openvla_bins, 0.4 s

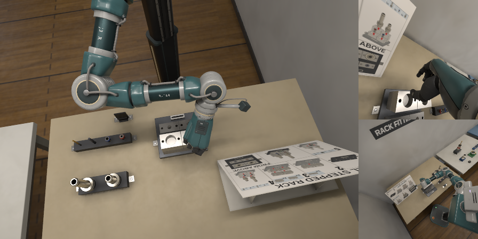R 66 82 712, -6 37 93, -23 90 -37, 26, tips 15 17 124, 16 71 125, 6 44 74, -10 40 66, -22 39 59. Base. Camera 869, -5 -37 -93

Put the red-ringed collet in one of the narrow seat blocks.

128 128 128 128 128 128 66 127 122 129 127 139 130 128 128 130 128 127 130 128 128 130 128 128 128
